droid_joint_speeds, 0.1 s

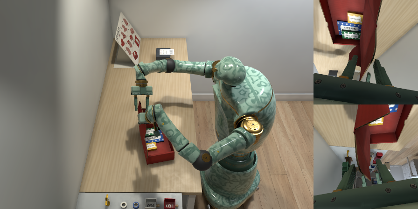R joints 101 25 -59 79 129 -95 -15, 611 -30 278, 11 67 -73, -98 -6 -21, 50. L joints 106 30 -65 85 128 -100 -3, 605 73 281, 21 -52 -83, 98 5 21, 40. Torso joints 208. Base. Camera 682 1051 1389, -10 -70 -71, -99 16 -2

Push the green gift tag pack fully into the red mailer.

[0.01, -0.02, 0.01, -0.05, 0.01, -0.02, -0.03, 0.91, 0.00, 0.00, 0.00, 0.00, 0.00, 0.00, 0.00, 0.64, 0.000, 0.000, 0.000, 0.00]
